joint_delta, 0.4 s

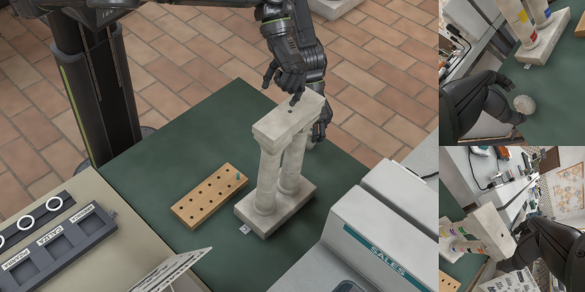R joints 117 1 -119 67 83 -79 59, 633 -31 388, -3 -41 -91, 100 -5 -1, 40, tips 13 2 105, 13 73 106, 5 37 62, -8 34 55, -18 33 50. L joints 71 39 -103 72 74 -25 13, 613 193 65, 0 0 -100, -86 51 0, 56, tips 13 -5 105, 20 -73 106, 6 -74 105, -8 -34 55, -18 -33 50. Torso joints 754. Base. Camera 998 -637 1067, -42 48 -77, 76 66 0

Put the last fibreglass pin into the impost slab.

R569602456825479593698477t500517500i500485500m500500500r500500500l501499500 L500499500497503500497501t500500500i500500500m500500500r500500499l500500500 B500500500
